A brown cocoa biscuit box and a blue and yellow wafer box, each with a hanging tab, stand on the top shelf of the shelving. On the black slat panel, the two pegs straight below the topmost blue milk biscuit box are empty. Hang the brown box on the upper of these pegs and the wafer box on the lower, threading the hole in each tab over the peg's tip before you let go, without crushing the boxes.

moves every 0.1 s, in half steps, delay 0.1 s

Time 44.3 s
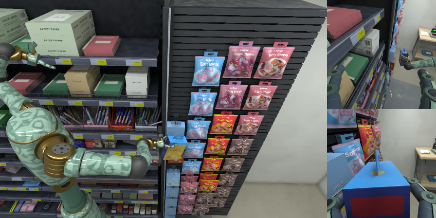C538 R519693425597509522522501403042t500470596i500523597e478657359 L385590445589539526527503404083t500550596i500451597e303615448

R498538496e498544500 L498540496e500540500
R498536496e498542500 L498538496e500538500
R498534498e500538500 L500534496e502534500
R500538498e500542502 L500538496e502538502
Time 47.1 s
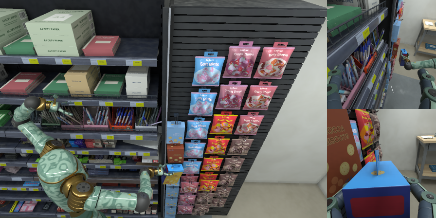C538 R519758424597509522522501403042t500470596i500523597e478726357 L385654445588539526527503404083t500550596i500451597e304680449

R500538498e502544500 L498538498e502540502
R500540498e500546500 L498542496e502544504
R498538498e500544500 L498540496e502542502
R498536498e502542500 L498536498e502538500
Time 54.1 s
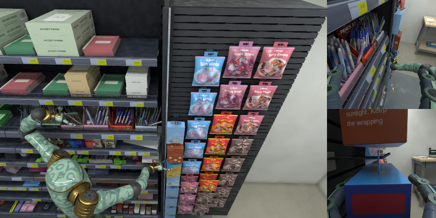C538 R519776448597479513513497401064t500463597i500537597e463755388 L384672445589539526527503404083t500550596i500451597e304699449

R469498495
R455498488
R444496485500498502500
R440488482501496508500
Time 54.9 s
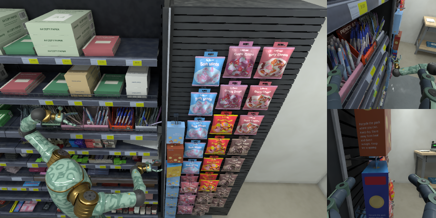C538 R500771442598488518518498402064t500463597i500537597e470754377 L384672445589539526527503404083t500550596i500451597e304699449

R457472474501492514500
R470480481501494510500
R487490489
hold
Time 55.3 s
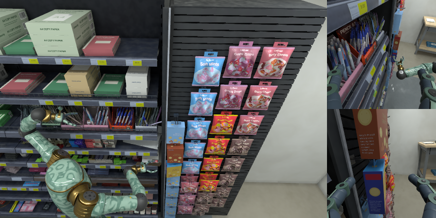C538 R491766437597499523523500403064t500463597i500537597e473753370 L384672445589539526527503404083t500550596i500451597e304699449

hold
hold
hold
hold
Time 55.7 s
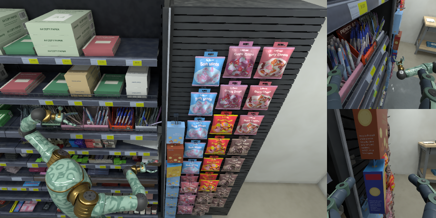C538 R491766437597499523523500403064t500463597i500537597e474752370 L384672445589539526527503404083t500550596i500451597e304699449

hold
hold
hold
hold
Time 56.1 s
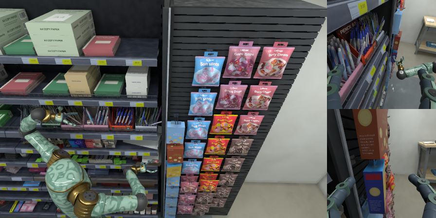C538 R491766437597499523523500403064t500463597i500537597e474752370 L384672445589539526527503404083t500550596i500451597e304699449

done
